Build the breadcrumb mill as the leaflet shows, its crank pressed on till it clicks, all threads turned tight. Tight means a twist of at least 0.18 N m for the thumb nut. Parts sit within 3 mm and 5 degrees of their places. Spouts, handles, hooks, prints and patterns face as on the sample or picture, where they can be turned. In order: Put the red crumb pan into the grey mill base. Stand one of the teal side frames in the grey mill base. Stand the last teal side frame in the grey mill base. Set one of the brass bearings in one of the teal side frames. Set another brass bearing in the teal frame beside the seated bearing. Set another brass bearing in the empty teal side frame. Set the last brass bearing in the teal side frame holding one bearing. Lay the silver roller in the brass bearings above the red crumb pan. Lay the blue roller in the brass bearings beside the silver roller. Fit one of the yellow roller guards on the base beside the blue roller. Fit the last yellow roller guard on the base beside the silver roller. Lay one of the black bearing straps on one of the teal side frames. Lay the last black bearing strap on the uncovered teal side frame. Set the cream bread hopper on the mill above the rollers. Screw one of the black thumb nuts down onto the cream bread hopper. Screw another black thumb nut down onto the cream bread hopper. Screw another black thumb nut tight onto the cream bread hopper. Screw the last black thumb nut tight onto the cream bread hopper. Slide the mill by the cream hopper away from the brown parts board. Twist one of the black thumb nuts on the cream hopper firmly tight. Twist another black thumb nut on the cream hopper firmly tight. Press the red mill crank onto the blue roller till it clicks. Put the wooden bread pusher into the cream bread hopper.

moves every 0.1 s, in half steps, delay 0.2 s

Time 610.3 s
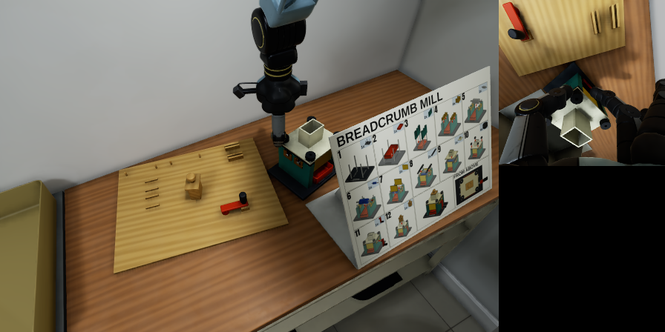C548 R514626393500600505506495600030t500472676i530624657m500525678r470622659e540467321

R523498467
R538500479
R545502487
R539500486
R525498487m500495499
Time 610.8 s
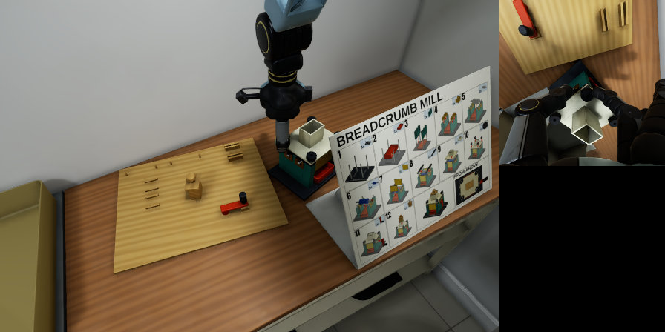C548 R518626386500600506506494600034t500472676i530624657m500529679r470622659e542463318

R509500504
R496502520m500494499
R479502523m500495499
R471498516500496500500m500499500
R480498506500482500500m500501500
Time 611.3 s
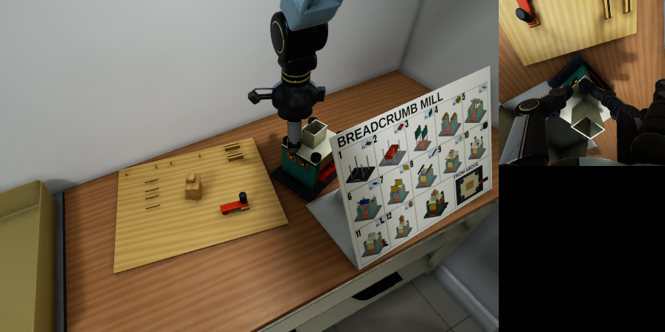C548 R523626386500600505506495600030t500472676i530624657m500525678r470622659e545463319

R494500504500470500500m500502500
R501500503500464500500
R502500501500464500500
R502500501500464500500
R504500502500464500500
